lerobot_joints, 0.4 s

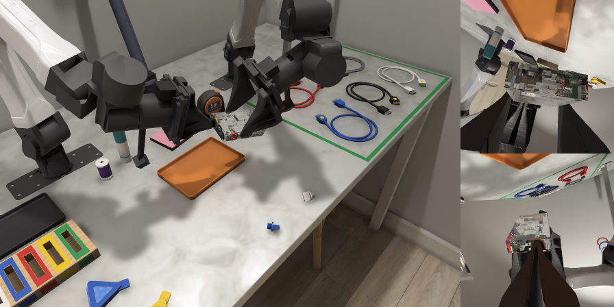R joints 17 -15 144 -13 35 -14, 330 -79 135, 25 93 -25, -95 29 13, 3. L joints 30 30 79 60 28 -63, 358 -22 125, -36 -81 -46, 93 -28 -23, 60. Camera 738 -427 513, -54 54 -64, 72 69 -2
{"right_j1.pos": 16.7, "right_j2.pos": -15.2, "right_j3.pos": 144.2, "right_j4.pos": -12.9, "right_j5.pos": 34.6, "right_j6.pos": -14.4, "right_grip.pos": 4, "left_j1.pos": 29.6, "left_j2.pos": 29.6, "left_j3.pos": 79.0, "left_j4.pos": 60.5, "left_j5.pos": 27.8, "left_j6.pos": -62.6, "left_grip.pos": 79}

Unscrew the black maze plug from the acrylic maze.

{"right_j1.pos": 20.6, "right_j2.pos": -22.5, "right_j3.pos": 150.8, "right_j4.pos": -14.6, "right_j5.pos": 38.2, "right_j6.pos": -56.7, "right_grip.pos": 0, "left_j1.pos": 29.7, "left_j2.pos": 29.6, "left_j3.pos": 79.0, "left_j4.pos": 61.1, "left_j5.pos": 27.1, "left_j6.pos": -63.6, "left_grip.pos": 66}
